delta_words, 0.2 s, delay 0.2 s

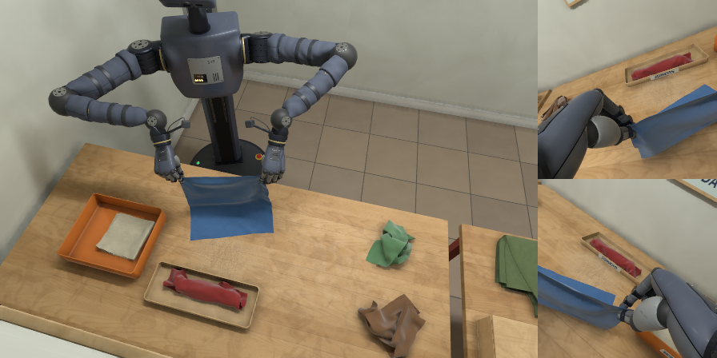R -323 1016 643, 25 96 -10, 0 -10 -100, 0, tips 15 39 125, 17 53 126, 6 45 63, -10 43 56, -22 42 51. L -32 1015 642, -25 96 -9, 1 10 100, 0, tips 15 -44 125, 21 -53 126, 4 -49 126, -13 -47 121, -28 -48 110. Base. Camera 1219, -1 85 53, 100 1 0

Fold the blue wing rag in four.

R down 32 away 37 tipaway 0t501515494i502485494m500500501r500500500l500500500 L down 31 away 37 tipaway 0t502482493i500512495m501505497r500500500l500500500 B500500500
